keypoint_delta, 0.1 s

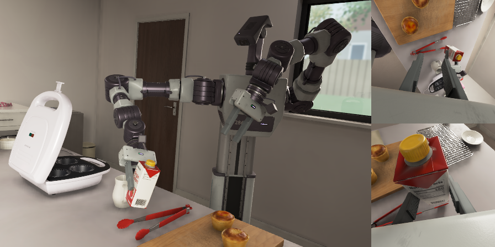R -103 332 883, 25 60 -76, -85 -24 -47, 55. L 143 167 924, -45 88 -16, -80 -47 -37, 40. Camera 466, 1 14 99, 100 -8 0

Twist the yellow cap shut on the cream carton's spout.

R459510508476487474476496501 L500500500
